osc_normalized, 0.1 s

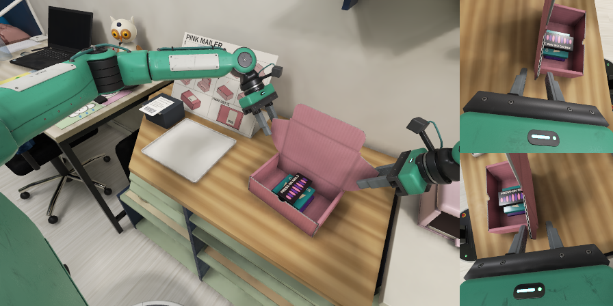R 700 -201 137, 1 64 -77, 100 -5 -2, 36. L 712 83 139, -5 -64 -76, -100 7 0, 36. Base. Camera 201 -178 575, 55 46 -70, 65 -76 1

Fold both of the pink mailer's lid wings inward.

[0.003, -0.001, 0.000, 0.000, 0.001, -0.007, 1.00, 0.000, 0.000, 0.000, -0.004, -0.004, 0.000, 1.00, 0.000, 0.000, 0.000]
